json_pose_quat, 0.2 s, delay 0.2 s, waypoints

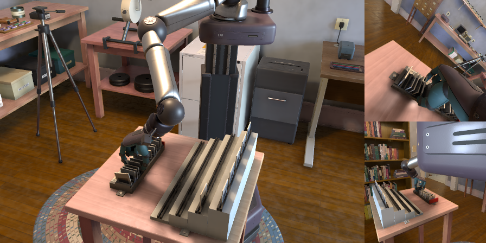R 544 -308 49, -1 -1 -100, -33 -94 2, 29, tips 15 17 124, 15 77 125, 7 44 65, -10 41 58, -21 41 53. Base. Camera 1408 -150 720, -86 -1 -51, -2 100 2
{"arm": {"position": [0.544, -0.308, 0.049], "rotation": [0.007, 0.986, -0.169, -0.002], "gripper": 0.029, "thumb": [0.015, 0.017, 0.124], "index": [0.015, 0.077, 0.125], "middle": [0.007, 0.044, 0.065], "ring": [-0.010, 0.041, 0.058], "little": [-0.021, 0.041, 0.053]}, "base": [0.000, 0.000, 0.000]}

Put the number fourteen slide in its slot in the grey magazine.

{"arm": {"position": [0.539, -0.308, 0.051], "rotation": [0.009, 0.986, -0.165, -0.002], "gripper": 0.014, "thumb": [0.015, 0.023, 0.125], "index": [0.016, 0.071, 0.124], "ring": [-0.010, 0.042, 0.058]}, "base": [-0.001, 0.000, 0.000]}
